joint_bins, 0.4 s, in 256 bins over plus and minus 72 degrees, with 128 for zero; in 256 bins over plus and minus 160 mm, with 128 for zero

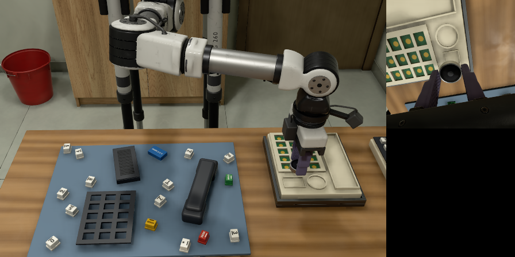R joints 13 105 -92 90 -75 88 -14, 702 297 94, -1 0 -100, 100 2 -1, 35. Torso joints 572. Base. Camera 1336 58 725, -77 2 -64, 2 100 0

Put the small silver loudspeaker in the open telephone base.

118 125 125 119 126 126 131 69 128 128 128 128
